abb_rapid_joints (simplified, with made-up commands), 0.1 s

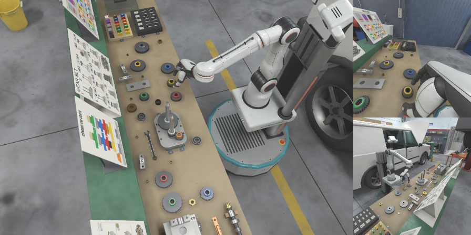R joints -7 -5 116 -73 84 117, 556 -117 905, 45 -14 -88, -29 -96 1, 41, tips 21 23 176, 21 110 178, 9 61 105, -14 57 93, -30 55 85. Torso joints 286. Base. Camera 824 801 2060, -15 -50 -85, -96 28 1
MoveAbsJ [-7.3,-5.2,115.6,-72.5,83.7,117.0], v10, fine, tool0;
g_MoveTo 40.9;
Set_thumb [21.4,23.3,176.4];
Set_index [21.3,109.5,177.8];
Set_middle [9.0,61.4,105.2];
Set_ring [-13.8,57.2,93.4];
Set_little [-30.0,55.3,84.8];
Set_torso [286.1];
Set_base [0.0,0.0,0.0];

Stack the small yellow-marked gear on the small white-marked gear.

MoveAbsJ [-6.4,-4.8,116.0,-72.3,82.3,117.6], v40, fine, tool0;
g_MoveTo 38.1;
Set_thumb [21.4,27.3,176.4];
Set_index [21.3,107.5,177.8];
Set_middle [9.0,61.1,104.5];
Set_ring [-13.8,57.3,93.3];
Set_little [-29.7,55.3,84.8];
Set_base [0.1,0.0,0.0];
